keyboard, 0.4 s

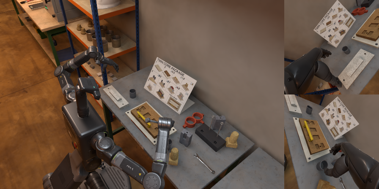R 133 1137 867, 0 100 1, 28 0 96, 59, tips 15 10 124, 23 83 125, 6 84 125, -10 40 66, -21 39 59. L -255 1087 1400, 1 100 0, -96 1 -28, 96, tips 15 12 123, 21 -106 124, 4 -106 125, -13 -107 122, -28 -104 102. Base. Camera 2185, 0 69 72, 100 0 0

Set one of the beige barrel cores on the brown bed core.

R> d45 f7 s75 q13
